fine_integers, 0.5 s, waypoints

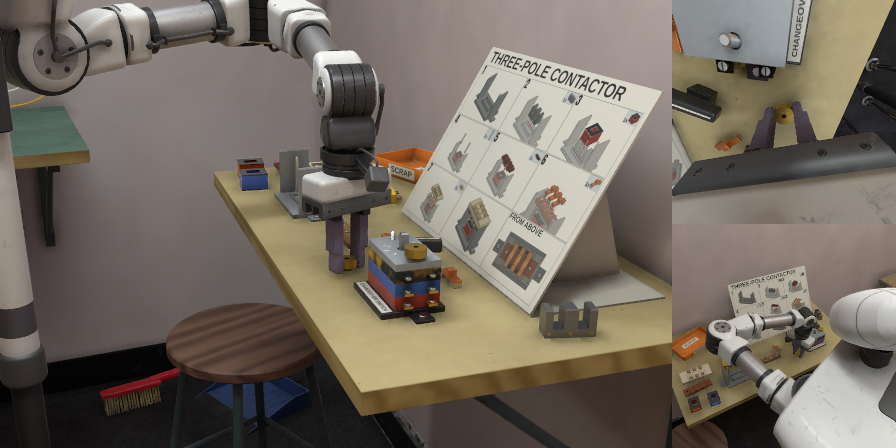R 487 -358 14, 0 0 -100, -100 2 0, 25. Base. Camera -180 -1173 424, 59 74 -32, 78 -62 0
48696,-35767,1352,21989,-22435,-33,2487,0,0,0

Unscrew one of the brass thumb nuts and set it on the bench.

48772,-35868,1128,22026,-22396,-13,3987,-3,8,1
